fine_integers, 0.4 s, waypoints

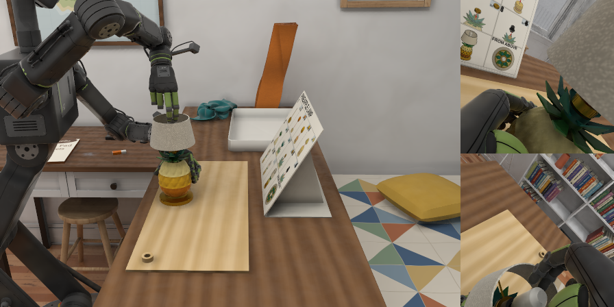R 421 -114 278, 0 1 -100, 10 -99 -1, 35, tips 15 22 124, 24 72 125, 6 71 125, -10 40 66, -22 39 60. L 422 -107 90, -24 -91 -34, -97 26 0, 96, tips 15 10 124, 22 -103 125, 4 -101 125, -13 -100 122, -28 -98 106. Base. Camera 458 -1341 650, 10 92 -38, 99 -11 -1
42072,-11357,27799,-31267,-1577,-50,3502,1462,2156,12430,2376,7166,12495,610,7148,12525,-996,4033,6609,-2160,3900,5964,42243,-10702,8950,12288,-16008,8636,9600,1497,1047,12355,2164,-10315,12514,361,-10137,12535,-1254,-10009,12189,-2796,-9834,10553,0,0,0

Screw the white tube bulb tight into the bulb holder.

42164,-11459,27819,-27158,-15555,-12,3511,1481,2095,12428,2375,7171,12493,609,7137,12481,-999,4050,6553,-2096,3955,5879,42159,-10887,8804,12298,-16002,8614,8288,1399,-306,12696,2066,-9813,12614,334,-9632,12582,-1240,-9850,12211,-2828,-9847,10523,5,4,2
